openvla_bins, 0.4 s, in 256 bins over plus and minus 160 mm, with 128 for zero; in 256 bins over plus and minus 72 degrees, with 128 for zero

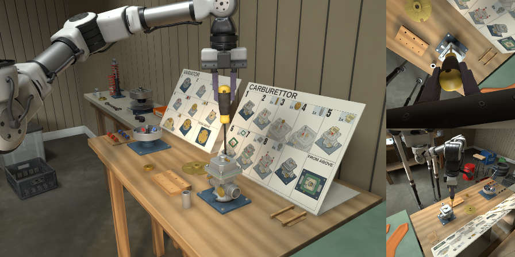R 82 -86 815, 4 95 32, 99 -1 -11, 31. Base. Camera 462, -3 -95 -32

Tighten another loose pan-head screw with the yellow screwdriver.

128 133 130 128 123 126 50 128 128 128
